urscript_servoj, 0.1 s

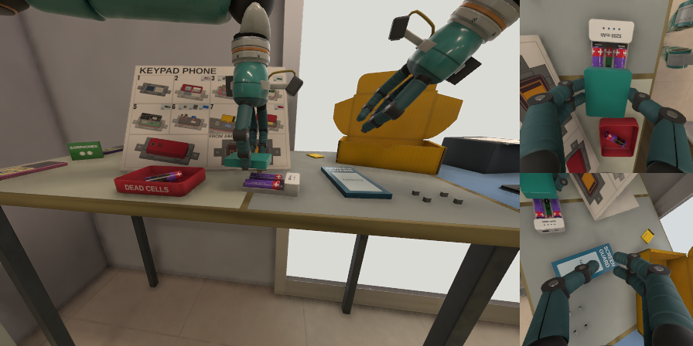R joints 91 88 -54 122 87 -53 76, 544 -176 123, 45 44 -77, 88 -35 32, 19, tips 0 -19 145, 12 18 146, -12 17 146. L joints 115 47 -74 98 -87 91 -112, 503 46 61, 2 1 -100, -99 15 -2, 54, tips 0 36 145, 12 -35 146, -12 -35 146. Torso joints 368. Base. Head 4 18. Camera 186 7 133, 95 7 -32, 7 -100 0
servoj([1.5866, 1.5339, -0.9418, 2.1228, 1.5207, -0.9246, 1.3308]) # right
rq_move(216) # right
set_thumb([0.000, -0.019, 0.145]) # right
set_index([0.012, 0.018, 0.146]) # right
set_middle([-0.012, 0.017, 0.146]) # right
servoj([2.0012, 0.8225, -1.2849, 1.7175, -1.5255, 1.5846, -1.9513]) # left
rq_move(145) # left
set_thumb([0.000, 0.036, 0.145]) # left
set_index([0.012, -0.035, 0.146]) # left
set_middle([-0.012, -0.035, 0.146]) # left
set_torso([0.368])
set_base([0.000, 0.000, 0.0000])
set_head([0.0732, 0.3227])

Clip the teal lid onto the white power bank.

rq_move(215) # right
set_middle([-0.012, 0.018, 0.146]) # right
servoj([2.0006, 0.7913, -1.2901, 1.7072, -1.5365, 1.5784, -1.9315]) # left
rq_move(175) # left
set_thumb([0.000, 0.000, 0.132]) # left
set_index([0.012, -0.006, 0.138]) # left
set_middle([-0.012, -0.006, 0.138]) # left
set_base([0.000, 0.000, 0.0004])
